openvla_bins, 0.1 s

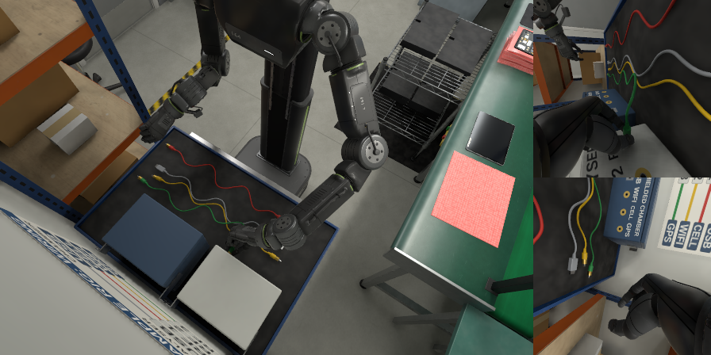R -369 -134 968, -82 12 56, -17 89 -43, 13, tips 13 22 105, 13 57 106, 5 37 63, -8 34 56, -18 33 50. L -98 207 895, -53 76 38, 71 64 -29, 1, tips 15 -31 104, 13 -52 107, 5 -38 52, -9 -36 47, -18 -35 42. Base. Camera 958, 3 -43 -90

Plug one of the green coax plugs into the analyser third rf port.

128 128 128 128 128 128 40 128 128 128 128 128 128 128 128 128 128 128 128 128 128 128 130 124 126 130 128 124 7 128 129 128 128 127 128 128 128 128 128 128 128 128 128 128 128 128 128
